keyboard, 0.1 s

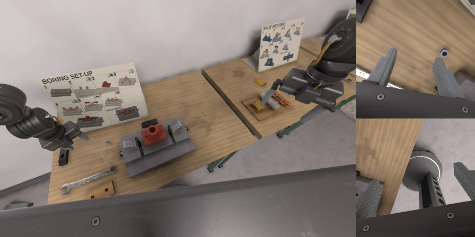R 337 327 255, 0 100 0, 84 0 -55, 110. L -435 527 226, -4 99 12, 75 -5 66, 56. Base. Camera 639, 0 83 56, 100 0 0

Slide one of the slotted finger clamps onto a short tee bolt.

L> a21 f9 s4 e4 j1
